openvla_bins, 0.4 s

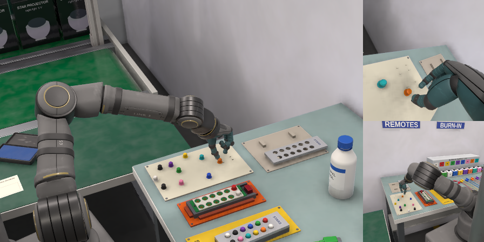R 106 84 1559, 9 83 55, 74 -43 52, 8, tips 13 24 104, 13 54 105, 6 36 62. Base. Camera 965, -8 -83 -55

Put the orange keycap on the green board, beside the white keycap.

127 138 139 128 128 128 25 128 128 128 128 128 128 128 128 128 128 128 128
